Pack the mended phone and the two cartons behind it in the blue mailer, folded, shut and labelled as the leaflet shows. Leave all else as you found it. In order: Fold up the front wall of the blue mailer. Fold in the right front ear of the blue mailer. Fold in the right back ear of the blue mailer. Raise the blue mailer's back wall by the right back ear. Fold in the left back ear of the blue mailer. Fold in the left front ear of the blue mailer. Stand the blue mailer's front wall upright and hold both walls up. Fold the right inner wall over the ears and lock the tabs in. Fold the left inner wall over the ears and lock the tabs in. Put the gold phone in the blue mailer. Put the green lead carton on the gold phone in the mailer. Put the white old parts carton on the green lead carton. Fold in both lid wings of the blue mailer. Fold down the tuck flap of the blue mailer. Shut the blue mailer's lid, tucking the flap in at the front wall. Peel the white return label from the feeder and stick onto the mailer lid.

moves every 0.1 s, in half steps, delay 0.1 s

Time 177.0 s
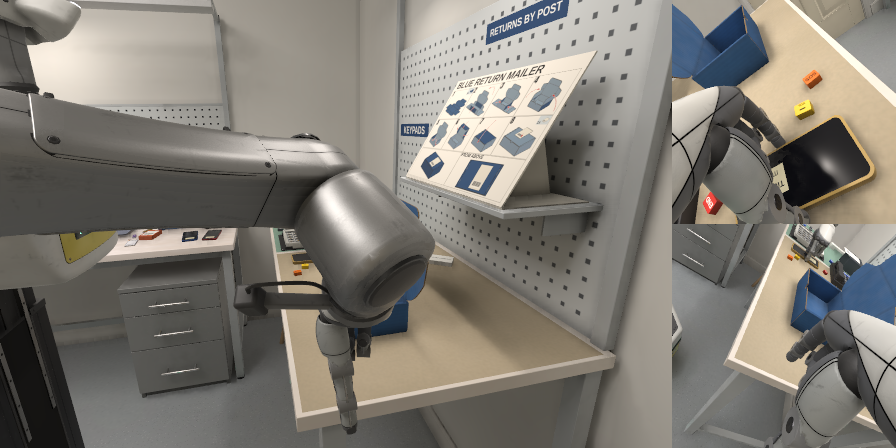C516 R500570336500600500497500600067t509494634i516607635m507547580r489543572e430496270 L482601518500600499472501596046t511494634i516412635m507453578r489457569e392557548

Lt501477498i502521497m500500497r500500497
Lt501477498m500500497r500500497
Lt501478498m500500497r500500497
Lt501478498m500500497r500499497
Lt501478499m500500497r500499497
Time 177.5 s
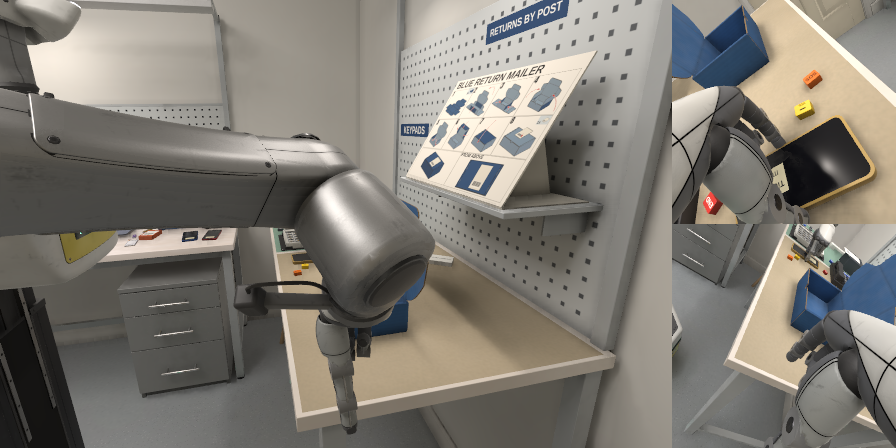C516 R500570336500600500497500600067t509494634i516607635m507547580r489543572e430496270 L482601518500600499472501596045t511493634i516412635m507453572r489456564e392557548

L498490500t501478499m500500497r500499497
L498466500t501478499m500500497
L498434500t501478498m500499498r500499498
L498406498t501478498m500499498
L501402485500492500500t501478498m500499499r500498499
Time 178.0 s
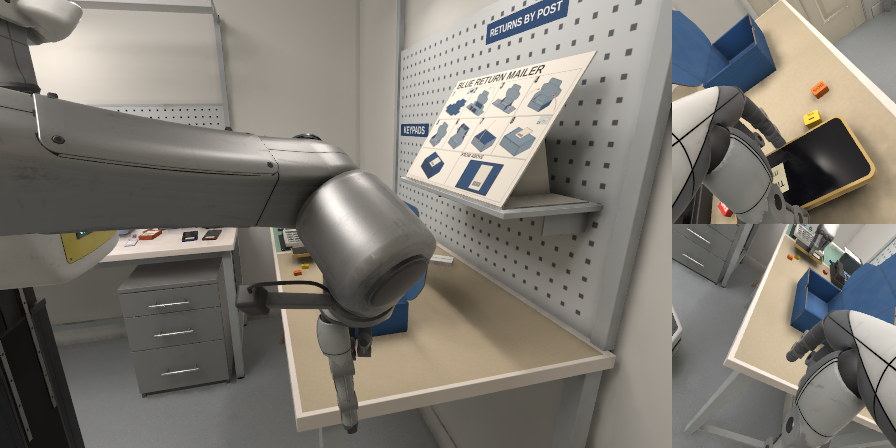C516 R500570336500600500497500600067t509494634i516607635m507547580r489543572e430496270 L482587518500600499471501596045t511493634i516412635m507452568r489454560e392552550

L511412461500480500500t501478499
L517434440500468500500t501478499
L521454429498462500500t501478498
L522474424498460500500t501478498
L524488424500460498500t501478498
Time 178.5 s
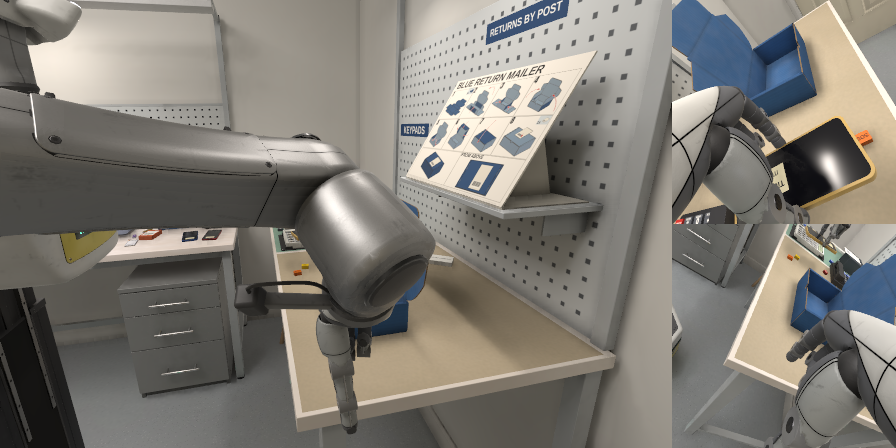C516 R500570336500600500497500600067t509494634i516607635m507547580r489543572e430496270 L487575503500600499447501585045t511493634i516412635m507452568r489453560e396550550

L523494422500460498500t501478498
L521496422500458498500t501478499
L521498422500458498500t501478499
L521498422500460498500t501478499
R496498501 L521498422498460500500t501478498
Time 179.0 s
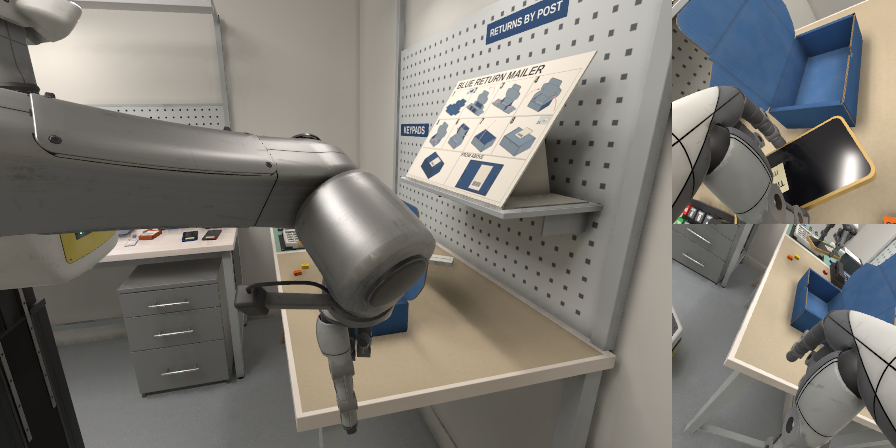C516 R500570336500600500497500600067t509494634i516607635m507547580r489543572e430496270 L494575481501600500418501557046t511493634i516412635m507452568r489453560e404557542

L522498424498460500500t501478498
L522498424500458498500t501478498e554536432
L522498424502458498500t501478498
L521498422500460500500t501478498
L522500424500460500500t501478498
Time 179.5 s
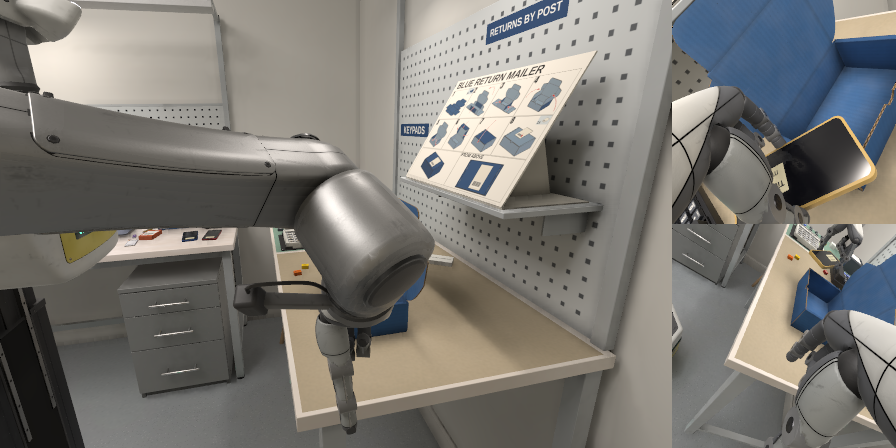C516 R499570336500600500497500600067t509494634i516607635m507547580r489543572e430496270 L500575463501600499404501527045t511493634i516412635m507452568r489453560e418564525

L522500424500460500500t501478499
L522498424502460500500t501478499
L522500424502460500500t501478499
L522504424502460498500t501478498
L520508427500460498500t501478498
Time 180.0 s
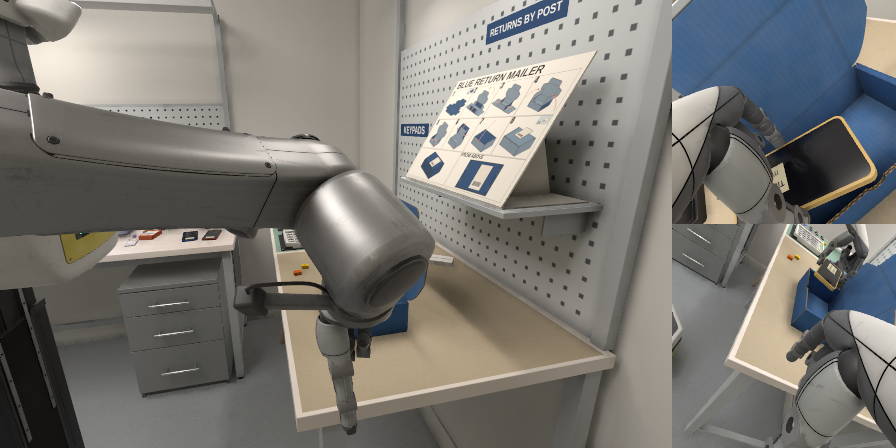C516 R500570336500600500497500600067t509494634i516607635m507547580r489543572e430495270 L506575443501600500400501491046t511493634i516412635m507452568r489453560e432567502

L519512431500462500500t501478498
L514510446500470500500t501478498
L505504473t501478498
L499498496t501478499
Lt501478499
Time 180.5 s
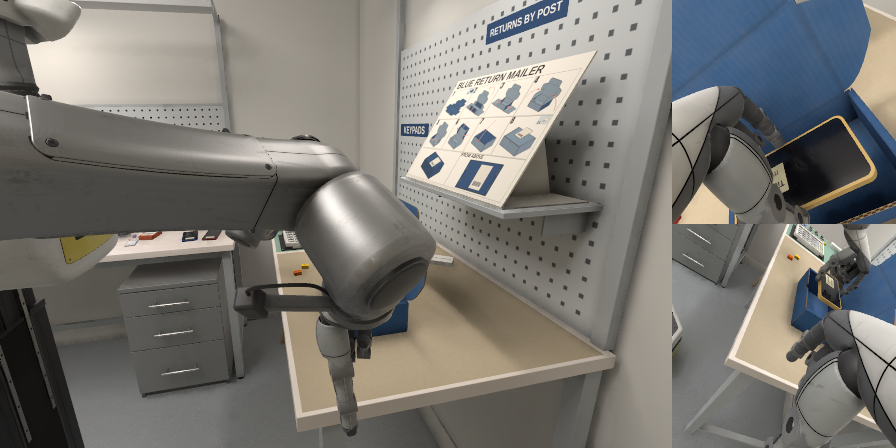C516 R500570335500600500497500600067t509494634i516607635m507547580r489543572e430495270 L510578432501600500405501470045t511493634i516412635m507452568r489453560e437567488

Lt501478498
Lt501478498
L500500502t501478498
L514520507500502500500t500478498
L525544515500504500500t500478499
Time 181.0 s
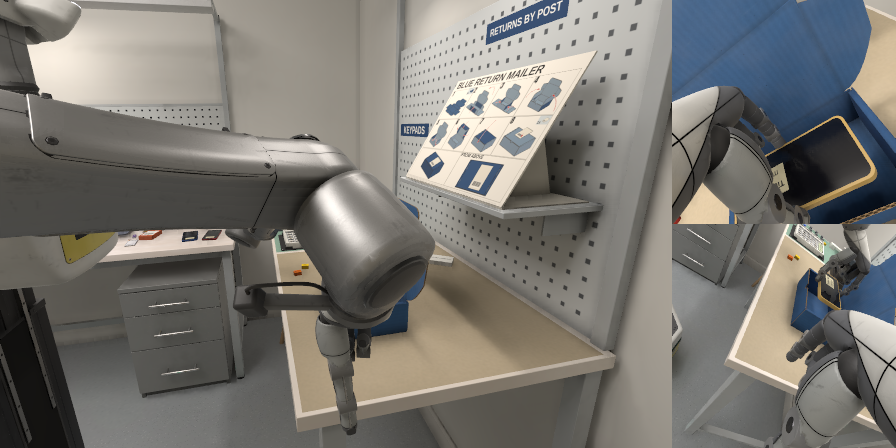C516 R499570335500600500497500600067t509494634i516607635m507547580r489543572e430495270 L511579432501600500404501471045t511493634i516412635m507452568r489453560e436567488

L521564514t500478499e486512513
L507572507t500478498
L498570502t500478498
L496560501t500478498
L496544503t500478498
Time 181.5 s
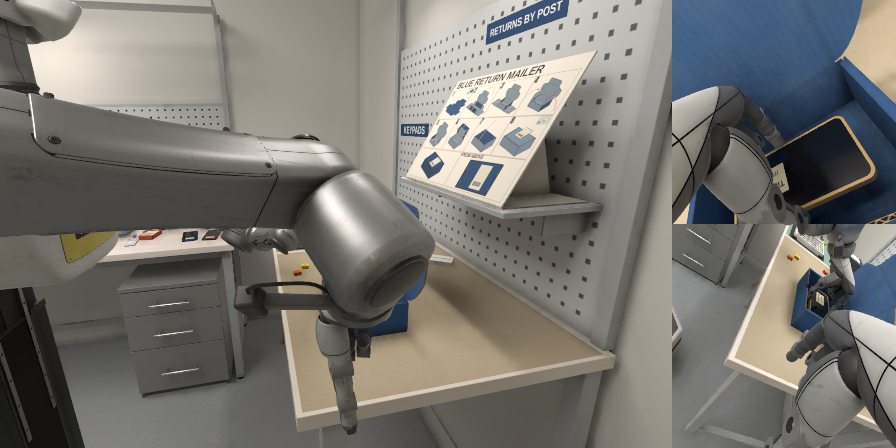C516 R499570336500600500497500600067t509494634i516607635m507547580r489543572e430495270 L514597434501600501404501472045t511493634i516412635m507452568r489453560e432573490

L496530503t500478498
L496514503t500478498
Lt500478498
Lt500478499
Lt500478499
L498498502t500478499
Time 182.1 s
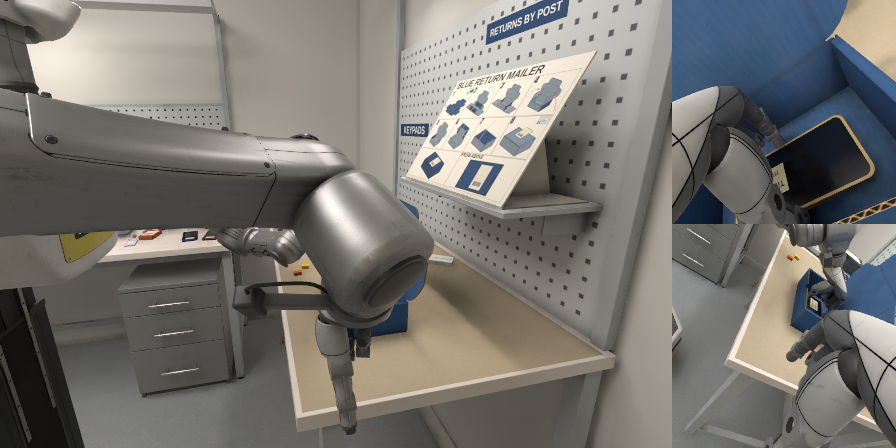C516 R499570336500600500497500600067t509494634i516607635m507547580r489543572e430495270 L514601434501600500404501472046t511493634i516412635m507452568r489453560e430574490

Lt500478498
Lt500478498
Lt500478498
Lt500478498
Lt500478498
Lt500478499
Lt500478499
Lt500479499i502520498
Lt500490500i501509499
Lt500500499i499500500
Lt500501500i500499500
hold
Lt500500501i500499500
Lt500501500i500499500
Lt499505500i499494500m500500501r500501501
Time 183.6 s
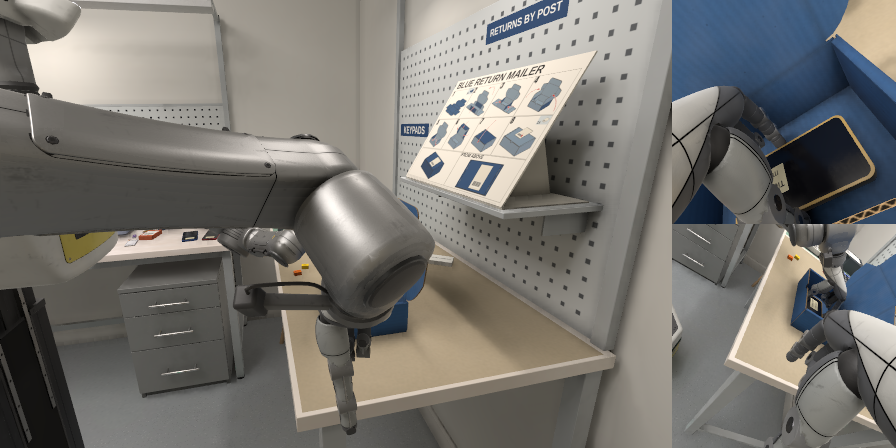C516 R499570336500600500497500600067t509494634i516607635m507547580r489543572e430495270 L514601434501600500404501472049t511496634i517409635m507452568r489453560e430574490

Lt499509500i500489500m500501506r500502505
Lt499507500i500490500m500502508r500503507
Lt500502500i500494500m500501508r500502507
L498480500t500498500m500500506r500501505
L498454500t501497500r500500504
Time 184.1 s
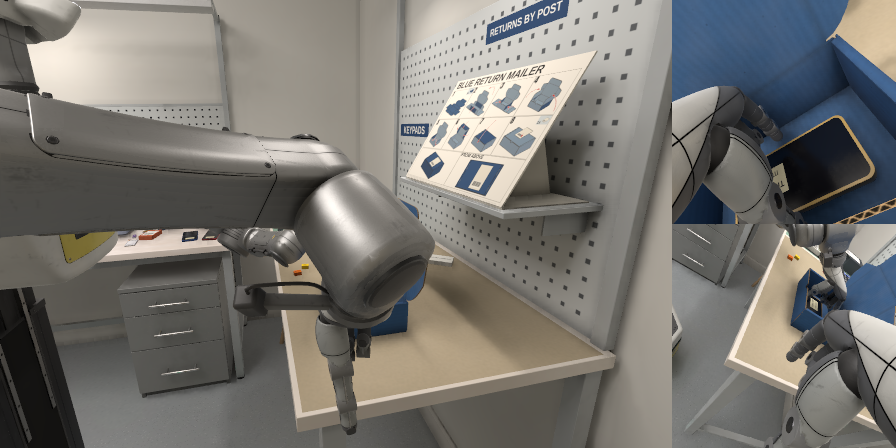C516 R499570336500600500497500600067t509494634i516607635m507547580r489543572e430495270 L514600434501600500404501472062t510503634i516397636m507453578r489456569e430574490

L496426501
L496408503m500500501
L489414527500498498500
L478442563502492498500e500484541
L470468594504486497500e481498561
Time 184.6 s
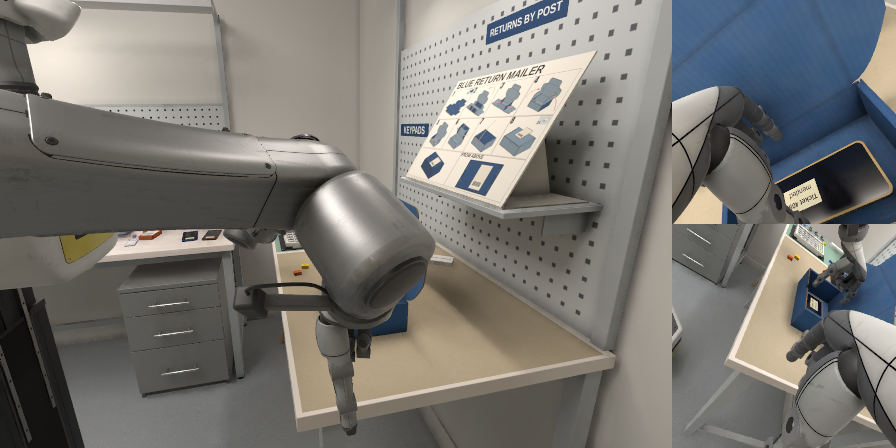C516 R500570335500600500497500600067t509494634i516607635m507547580r489543572e430495270 L512581440502600500405502470060t510501634i516397636m507453580r489456571e434569493

L466482607504484497500e468506565
L463490609502484498500e460510567
L463492611502484498500
L463494611504484497500
L464494609504484497500
